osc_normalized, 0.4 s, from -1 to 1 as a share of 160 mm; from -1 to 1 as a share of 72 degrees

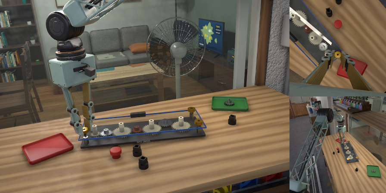R 633 805 81, 0 0 -100, -55 84 0, 26. Base. Camera -227 786 495, 91 -22 -36, -26 -96 -7

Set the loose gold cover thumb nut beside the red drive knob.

[-0.203, -0.038, 0.060, 0.002, 0.000, -0.376, 1.00, 0.000, 0.000, 0.000]
